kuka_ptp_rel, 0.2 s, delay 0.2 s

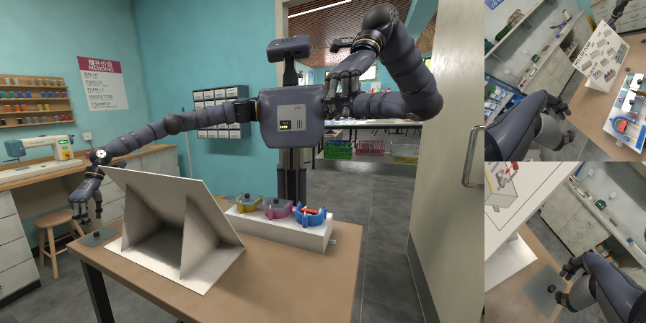R joints 75 68 -96 38 130 -43 -45, 556 -682 72, 0 1 -100, 100 -2 0, 28, tips 15 25 125, 24 68 125, 6 69 125, -10 40 66, -21 39 59. L joints 85 30 -47 89 80 -93 5, 571 101 381, 0 0 -100, -65 76 0, 25, tips 15 -27 124, 24 -67 125, 6 -66 125, -10 -40 66, -21 -39 59. Torso joints 750. Base. Camera 1137 -21 415, -95 -20 -25, -19 98 -7

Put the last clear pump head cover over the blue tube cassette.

R: PTP_REL {A1 -0.01, A2 -0.04, A3 0.00, A4 -0.09, A5 0.05, A6 -0.03, A7 -0.05}
R: GRIP(28.3)
